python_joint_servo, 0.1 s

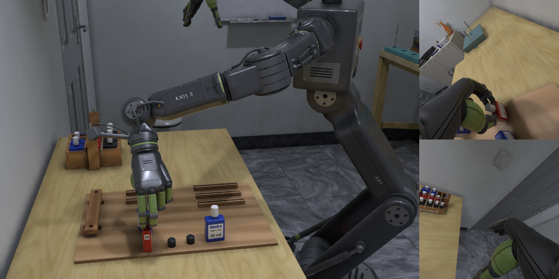R joints 116 10 -80 100 -99 100 -92, 424 52 386, 0 0 -100, 100 0 0, 96, tips 15 -12 123, 21 106 124, 4 106 125, -13 107 122, -28 104 102. L joints 57 86 -75 64 61 -85 113, 276 756 83, 0 0 -100, 63 -78 1, 24, tips 15 -28 125, 24 -66 125, 6 -67 125, -10 -40 66, -21 -39 59. Torso joints 426. Base. Camera -165 1526 611, 33 -87 -37, -93 -36 0
right.servo_j([2.024, 0.174, -1.391, 1.742, -1.735, 1.744, -1.605])
right.gripper.move(0.096)
right.move_thumb(0.015, -0.012, 0.123)
right.move_index(0.021, 0.106, 0.124)
right.move_middle(0.004, 0.106, 0.125)
right.move_ring(-0.013, 0.107, 0.122)
right.move_little(-0.028, 0.104, 0.102)
left.servo_j([0.997, 1.501, -1.316, 1.116, 1.061, -1.482, 1.967])
left.gripper.move(0.024)
left.move_thumb(0.015, -0.028, 0.125)
left.move_index(0.024, -0.066, 0.125)
left.move_middle(0.006, -0.067, 0.125)
left.move_ring(-0.010, -0.040, 0.066)
left.move_little(-0.021, -0.039, 0.059)
torso.move(0.426)
base.move(0.000, 0.000, 0.000)

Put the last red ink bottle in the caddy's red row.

left.servo_j([0.996, 1.502, -1.316, 1.116, 1.062, -1.481, 1.966])
left.gripper.move(0.020)
left.move_thumb(0.016, -0.033, 0.123)
left.move_index(0.023, -0.064, 0.125)
left.move_middle(0.006, -0.066, 0.124)
